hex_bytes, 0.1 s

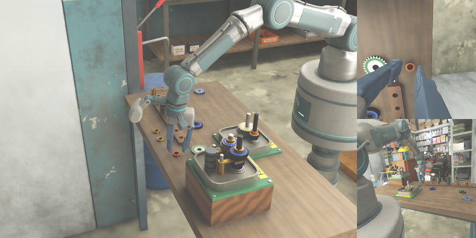R -22 731 1047, -9 100 -1, -100 -9 -2, 34. Base. Camera 1567, 0 51 86, 100 0 0

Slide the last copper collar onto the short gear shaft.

8007EF8568008008009F0800800800
